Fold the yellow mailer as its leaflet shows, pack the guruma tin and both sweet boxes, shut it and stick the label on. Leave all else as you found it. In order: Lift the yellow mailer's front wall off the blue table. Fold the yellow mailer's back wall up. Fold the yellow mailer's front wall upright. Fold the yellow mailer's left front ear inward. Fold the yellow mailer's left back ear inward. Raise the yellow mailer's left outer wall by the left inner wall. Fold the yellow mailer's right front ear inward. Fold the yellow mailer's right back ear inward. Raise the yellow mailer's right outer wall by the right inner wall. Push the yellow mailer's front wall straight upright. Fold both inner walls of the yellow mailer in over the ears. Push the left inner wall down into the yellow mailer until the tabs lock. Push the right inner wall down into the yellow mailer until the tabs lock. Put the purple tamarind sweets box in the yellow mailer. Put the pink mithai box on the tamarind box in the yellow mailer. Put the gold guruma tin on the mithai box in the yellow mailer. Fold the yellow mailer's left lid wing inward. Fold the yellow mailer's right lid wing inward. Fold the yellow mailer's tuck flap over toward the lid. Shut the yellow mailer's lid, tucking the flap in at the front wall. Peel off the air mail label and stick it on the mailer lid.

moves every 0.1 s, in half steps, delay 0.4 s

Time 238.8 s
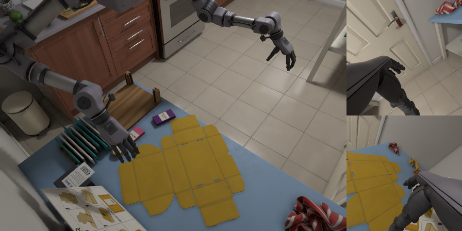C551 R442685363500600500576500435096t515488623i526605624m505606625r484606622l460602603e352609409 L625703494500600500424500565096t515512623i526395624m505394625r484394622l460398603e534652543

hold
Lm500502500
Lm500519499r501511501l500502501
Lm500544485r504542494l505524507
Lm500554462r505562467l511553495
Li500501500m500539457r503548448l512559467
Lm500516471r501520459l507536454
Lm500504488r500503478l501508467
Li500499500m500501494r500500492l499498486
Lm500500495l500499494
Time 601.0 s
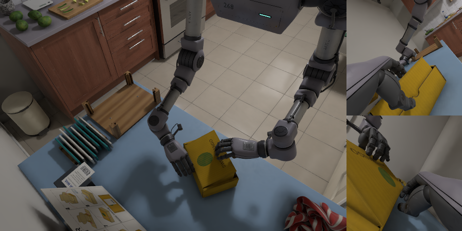C551 R503724356542577451532438429012t515533625i522560625m505560626r488561621l469562610e508655449 L541712368451587511584550481067t515494624i524410625m505412625r485411622l464413610e627652417

L512524496t500503500i500497500m500497500r500497500l499494498
L512528499499502498500i500498501m500498500
L507528500i500500501
L503526500t500501500
L503524500500500500500i500502500
L501522502
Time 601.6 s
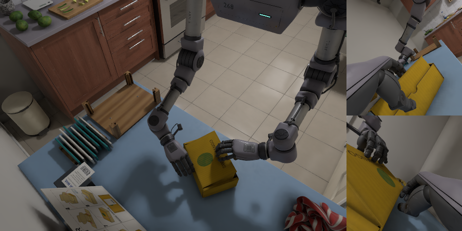C551 R503724356542577451532438429012t515533625i522560625m505560626r488561621l469562610e508655449 L542715368451586512584550480074t515497624i525406625m505409625r485409622l464413610e627652415

L501522502
L500522500i500501500
L500516500
L500508500i500501500
Li500501500m500502500
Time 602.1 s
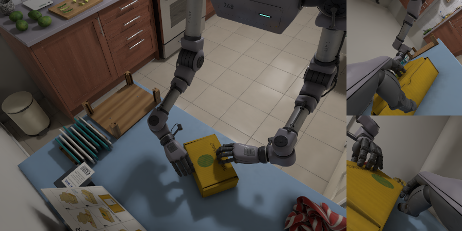C551 R503724356542577451532438429012t515533625i522560625m505560626r488561621l469562610e508655449 L544721368451586512584550480077t515498624i525406626m505407625r485408622l463411609e626653413

Lm500503500
Li500502500
R488486497500506500500 L500490500m500504501
R465462493500518500500 L500466500
R462436493500520500500 L500448500m500501500
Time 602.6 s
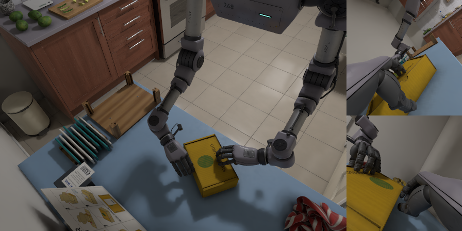C551 R503724356542577451532438429012t515533625i522560625m505560626r488561621l469562610e508655449 L544724368451586512584551480077t515498624i525407626m505406625r485408622l463411609e625653411

R482416496 L501444502m500499500
R498428497 L500456500
R500466500 Lm500499500
L498496501
R500502500500500500500
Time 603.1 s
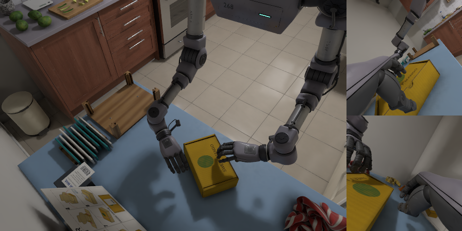C551 R497714355536577448525438426012t515533625i522560625m505560626r488561621l469562610e511656455 L544716368451587512584550480074t515498624i525408626m505410625r485408622l463411609e627652414

hold
Li500499500
Lt500503500i500496500m500497500r501507499l500499500
Lt500508500i501493500m500493500r503531490l504517502
Lt500512499i501492500m500488500r504548467l509544490
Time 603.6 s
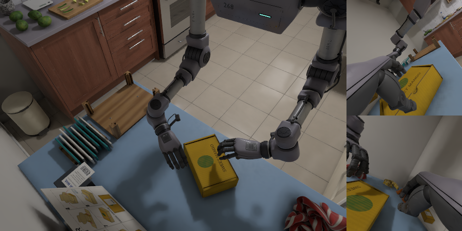C551 R496707355536577448525438426012t515533625i522560625m505560626r488561621l469562610e515656457 L544712368451587512584550480075t515498624i525408626m505408625r485408622l463411609e629651415

Lt501510499i501491499m500489500r502539451l510550464
Lm500493500l505529452
Li500497499r500503482l501506465
Lt500501500r500501493
Lr500500495l500499495
R494494522502498503500 L486488491502492506500t500492502i500503501m500503500
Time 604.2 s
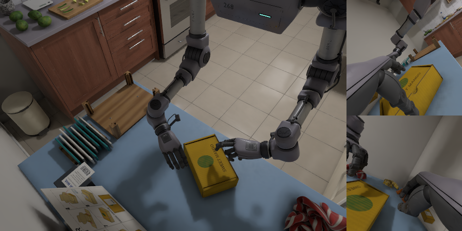C551 R496707355536577448525438426012t515533625i522560625m505560626r488561621l469562610e515656457 L544712368451587512584550480096t515511623i526396625m505395626r489460579l474463585e629651415

R481484561506494511500 L461464474504478519500t500488502i499506501m500507500l500500499
R470478591508490514500 L440454462507466530500t500487501i499508500m500509500
R468476595511488514500 L432460458508462534500t500491500i499507499m500510500
R468476595509488516500 L428468453509460536500i500505498m500510500
R469478593508488514500 L428478456509460536500i500505499m500511500
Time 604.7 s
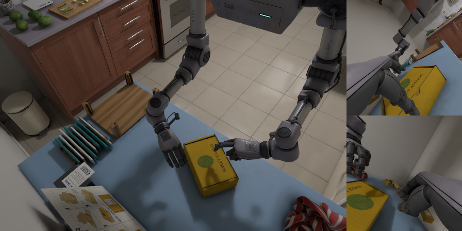C551 R495706358535579449527439425012t515533625i522560625m505560626r488561621l469562610e515657459 L541710366448585510583553484096t515509624i526399626m505396626r489460566l473463559e629651415

R470476597511486514500 L425490456507458537500t499499498i499507500m500511500
R468476595511486514500 L424506457507458537500t499495499i499509500m500511500
R477482574507490512500 L442510465507466527500t500491500i499510500m500511500
R489492533 L475504483504484512500t500490500i499511500m500507500
Lt500489500i499507500m500505500
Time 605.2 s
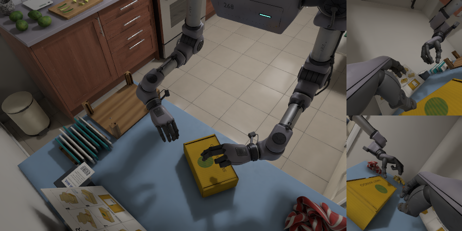C551 R486699385528587460543451424012t515533625i522560625m505560626r488561621l469562610e510656481 L521700354423563492561577516070t515497625i524411625m505413626r489460566l473463559e621654415

Lt500490500i500505500m500504500
R500500500 L500500503t501500500i500502500m500502500
Lt500496500i500505500m500505499r500499498l500500498
Lt500499500i500502500m500501500r500499500l500499500
Lm500501500r500500501l500500501
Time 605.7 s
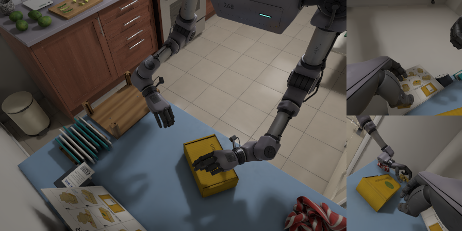C551 R482696398523591465551458425012t515533625i522560625m505560626r488561621l469562610e502651497 L512701347416551479544585530042t515483624i523425625m505426626r489460566l473463559e611656411

L498500501t500498500m500499500l500500501
Lm500499500
hold
hold
B501498500
B502493502
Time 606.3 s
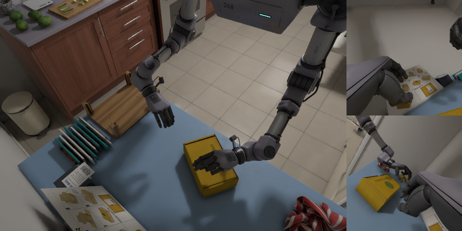C551 R482696398523591465551458425012t515533625i522560625m505560626r488561621l469562610e502651497 L511701347416551479544585530035t515479624i523429625m505429625r489460566l473462560e611656411

B505485504
B508477506
B510470507
B512464509
B515456511
B517451512
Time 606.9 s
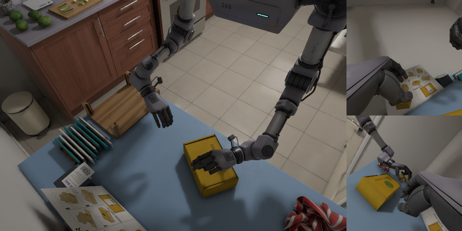C551 R480697398524591465551458425012t515533625i522560625m505560626r488561621l469562610e498651497 L509701348417551478544585530034t515478624i523428625m505429625r489460566l473462559e608656413

B519446513
B520442514
B521439515
B522438515
B523435516
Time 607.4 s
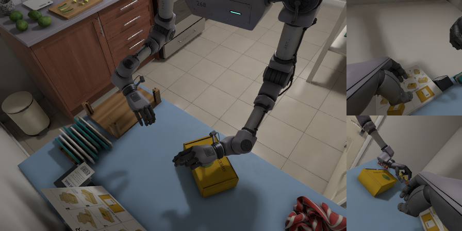C551 R459696402525591466554458427012t515533625i522560625m505560626r488561621l469562610e475651501 L490701353417551475542585531034t515478624i523428625m505429625r489460566l473462559e588656421

B523435516
B522436516
B522435516
B521438515
B520442514
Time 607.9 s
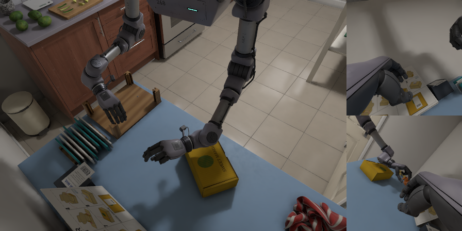C551 R427696406527591467558458430012t515533625i522560625m505560626r488561621l469562610e437651506 L461701359419551471541585534034t515478624i523428625m505429625r489460566l473462559e554656432

B520445514
B518449512
B516455511
L503500501 B513462509
B511468508
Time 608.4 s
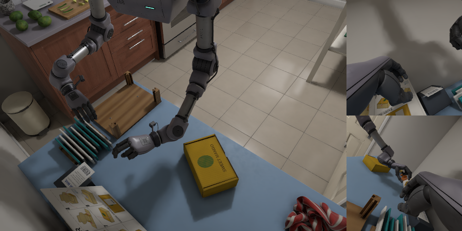C551 R394696408529591469562458434012t515533625i522560625m505560626r488561621l469562610e398651509 L431701363421551466539585536034t515478624i523428625m505429625r489460566l473462559e519656442

B508474506
B506483504
B503491503
hold
hold
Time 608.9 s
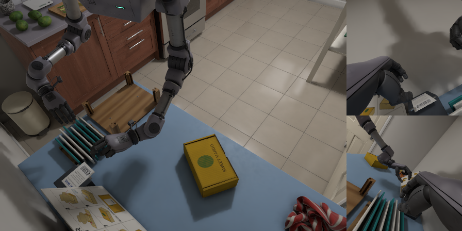C551 R371696408530591470565458437012t515533625i522560625m505560626r488561621l469562610e371651509 L410701365422551463537585538034t515478624i523428625m505429625r489460566l473462559e495656447

hold
hold
hold
L499528498
L501558497
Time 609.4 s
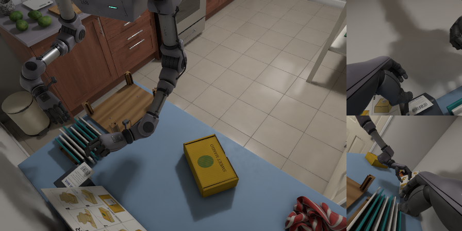C551 R367696408530591470565458437012t515533625i522560625m505560626r488561621l469562610e365651509 L406701365423551462537585538034t515478624i523428625m505429625r489460566l473462559e490656448

L500568496
L501564497
L501540497
hold
hold
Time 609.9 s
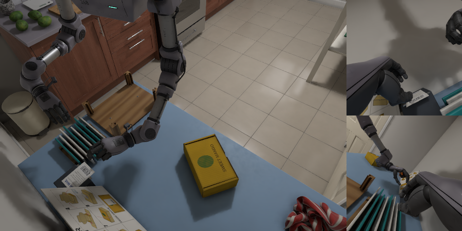C551 R367696408530591470565458437012t515533625i522560625m505560626r488561621l469562610e366651509 L406709365423550462537585538034t515478624i523428625m505429625r489460566l473462559e489656444

hold
hold
hold
hold
hold
hold
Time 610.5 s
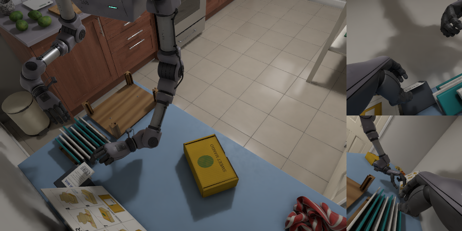C551 R367696408530591470565458437012t515533625i522560625m505560626r488561621l469562610e366651509 L406716364423550462537585538034t515478624i523428625m505429625r489460566l473462559e487657436

L482510489
L464520479t500498500i500502500m500502500
L461516478t500499500i500501500m500501500
L471512485t500495499i500503499m500502499r500500499l500500499
L476508487t500499500i500502500m500501500r500500499l500500501
L476504485t500496500i500504500m500504500r500500501l500500501
L484502490r500500501
Lt500496500i500505500m500505500
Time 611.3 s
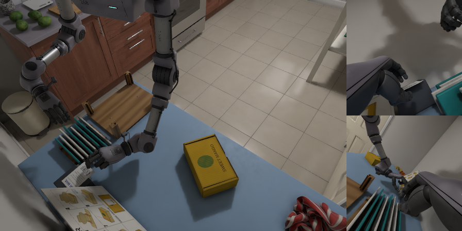C551 R367696408530591470565458437012t515533625i522560625m505560626r488561621l469562610e366651509 L400719361422550462536585538032t515477624i523430625m505430625r489460566l473462559e481657429

Lt500496500m500504500l500500499
Lt500496499i500501499m500501499r500500499
Lt499500500i500501500m500501500
Lt500498500i500504500m500504500
Lt500497501i500503501m500504501
